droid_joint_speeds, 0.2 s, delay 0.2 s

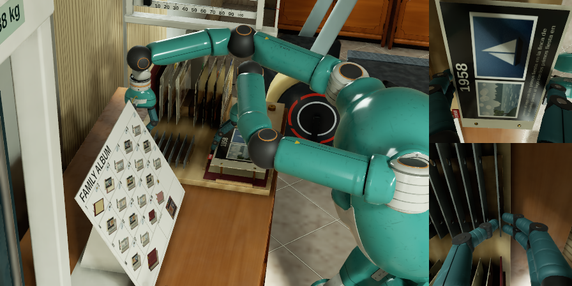R joints 114 66 -93 58 107 -83 32, 638 -366 43, -1 1 -100, 96 -29 -1, 5, tips 0 -11 145, 12 11 147, -12 11 147. L joints 120 -2 -64 71 84 -99 80, 356 -234 60, 0 -1 -100, -96 29 0, 126, tips 0 82 141, 12 -82 141, -12 -82 141. Torso joints 392. Base. Camera 691 1389 1104, -13 -84 -53, -99 12 5

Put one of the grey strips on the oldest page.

[0.00, 0.00, 0.00, 0.00, 0.00, 0.00, 0.00, 1.00, 0.000, 0.030, -0.017, 0.000, -0.021, -0.013, 0.000, -0.023, -0.017, -0.03, 0.00, -0.02, 0.01, -0.02, 0.02, 0.01, 0.00, 0.000, 0.000, 0.000, 0.000, 0.000, 0.000, 0.000, 0.000, 0.000, 0.000, 0.000, 0.000, 0.00]
